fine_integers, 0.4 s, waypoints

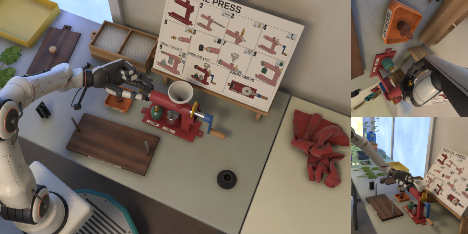R 598 -17 157, 23 -97 -2, 87 21 -45, 44, tips 20 33 176, 34 98 178, 8 98 177, -14 61 79, -31 60 72. Base. Camera 127 -540 1307, 36 29 -89, 62 -78 0
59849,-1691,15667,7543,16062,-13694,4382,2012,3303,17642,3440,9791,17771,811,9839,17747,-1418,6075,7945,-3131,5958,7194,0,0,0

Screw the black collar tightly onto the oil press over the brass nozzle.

59857,-1745,15606,9316,14305,-11704,2950,2232,4313,17443,3331,9304,17673,810,9344,17647,-1428,6030,7934,-3075,5957,7179,77,-25,-1
